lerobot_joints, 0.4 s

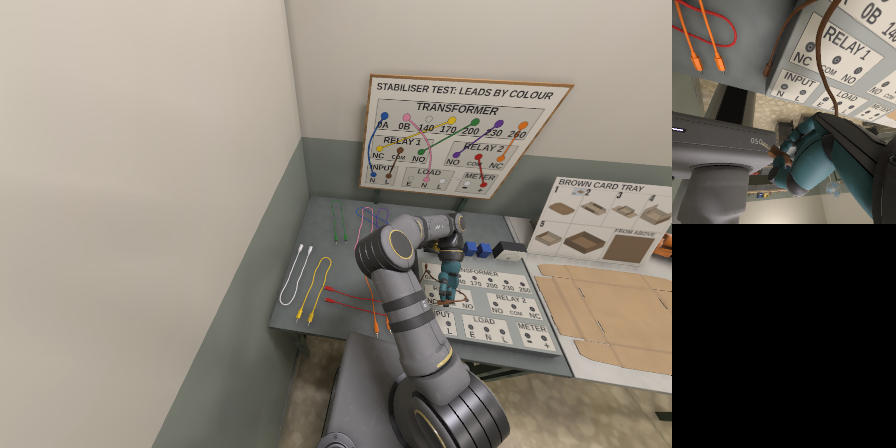R joints -44 67 -65 98 22 102 -11, 291 -37 184, -98 18 0, -10 -53 -84, 2, tips 15 28 91, 16 47 92, 5 38 53. Torso joints 595. Base. Camera 14 179 763, 62 17 -77, 26 -97 0
{"j1.pos": -44.4, "j2.pos": 67.3, "j3.pos": -65.4, "j4.pos": 98.4, "j5.pos": 21.8, "j6.pos": 102.3, "j7.pos": -10.7, "grip.pos": 3, "thumb_x.pos": 14.5, "thumb_y.pos": 27.6, "thumb_z.pos": 90.6, "index_x.pos": 15.5, "index_y.pos": 47.3, "index_z.pos": 91.9, "middle_x.pos": 5.4, "middle_y.pos": 37.8, "middle_z.pos": 52.8, "t1.pos": 595.3, "forward.pos": 0.0, "left.pos": 0.0, "turn_left.pos": 0.0}

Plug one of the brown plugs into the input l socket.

{"j1.pos": -48.5, "j2.pos": 77.0, "j3.pos": -73.6, "j4.pos": 101.0, "j5.pos": 23.9, "j6.pos": 98.2, "j7.pos": 8.0, "grip.pos": 0, "thumb_x.pos": 15.0, "thumb_y.pos": 32.7, "thumb_z.pos": 88.4, "index_x.pos": 16.5, "index_y.pos": 40.3, "index_z.pos": 88.9, "middle_x.pos": 5.4, "middle_y.pos": 37.1, "middle_z.pos": 53.4, "t1.pos": 596.0, "forward.pos": 0.0, "left.pos": -0.1, "turn_left.pos": 0.0}
